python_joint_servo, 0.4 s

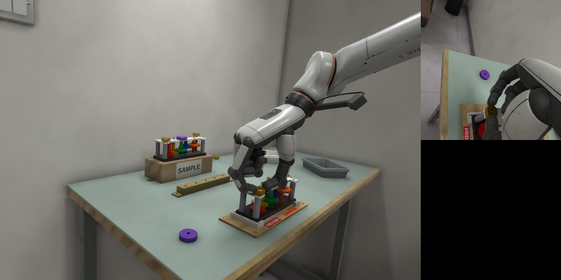R joints -27 -3 114 21 70 -106, 399 325 874, 0 1 -100, -9 100 1, 6, tips 19 48 154, 29 86 157, 9 63 102, -14 58 91, -30 57 82. Torso joints 302. Base. Camera -83 515 1065, 97 -16 -17, -15 -99 7
arm.servo_j([-0.475, -0.051, 1.994, 0.372, 1.225, -1.847])
arm.gripper.move(0.006)
arm.move_thumb(0.019, 0.048, 0.154)
arm.move_index(0.029, 0.086, 0.157)
arm.move_middle(0.009, 0.063, 0.102)
arm.move_ring(-0.014, 0.058, 0.091)
arm.move_little(-0.030, 0.057, 0.082)
torso.move(0.302)
base.move(0.000, 0.000, 0.000)

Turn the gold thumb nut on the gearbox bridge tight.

arm.servo_j([-0.474, -0.052, 1.995, 0.373, 1.225, -1.848])
arm.gripper.move(0.012)
arm.move_thumb(0.024, 0.042, 0.154)
arm.move_index(0.025, 0.091, 0.156)
arm.move_middle(0.009, 0.063, 0.101)
